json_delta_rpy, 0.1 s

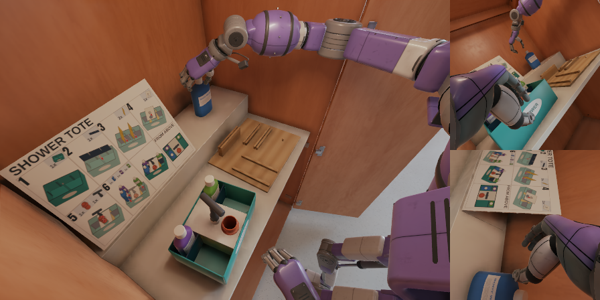R 707 -169 311, 47 -28 -84, 51 86 0, 48, tips 15 15 124, 21 78 126, 4 78 125, -12 79 122. L 248 180 126, 48 -34 -81, -66 47 -59, 22, tips 15 -28 124, 21 -66 125, 4 -65 125, -13 -66 122. Base. Camera 257 346 697, 39 -55 -74, -86 -51 -7

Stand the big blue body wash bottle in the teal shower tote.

{"right": {"position": {"x": 8.1, "y": -16.0, "z": 3.1}, "rotation": {"roll": -0.1, "pitch": -0.5, "yaw": 0.2}}}
